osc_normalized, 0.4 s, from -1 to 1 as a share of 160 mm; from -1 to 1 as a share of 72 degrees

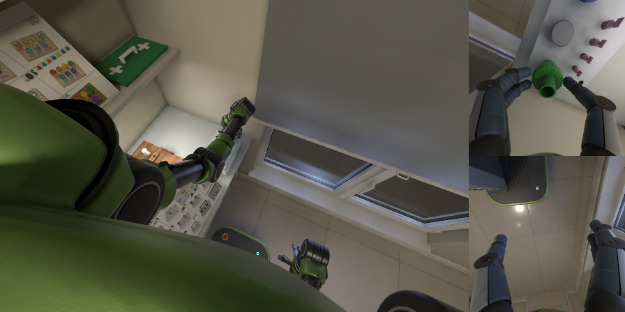R 152 -220 70, 11 0 -99, 99 0 11, 126, tips 0 -75 146, 12 74 147, -12 74 147. L 605 289 152, 1 0 -100, -39 92 -1, 49, tips 0 34 145, 12 -32 146, -12 -32 146. Base. Head 25 62. Camera 91 27 991, 42 20 -88, 42 -91 0

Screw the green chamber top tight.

[0.000, 0.000, 0.000, 0.000, 0.000, 0.000, -1.00, 0.000, 0.000, 0.000, 0.000, 0.000, 0.000, 0.000, 0.000, 0.000, 0.003, -0.002, 0.001, -0.006, 0.001, -0.051, 0.55, 0.000, -0.027, 0.001, 0.000, 0.027, 0.000, 0.000, 0.029, 0.000, 0.000, 0.000, 0.000, 0.000, 0.000]
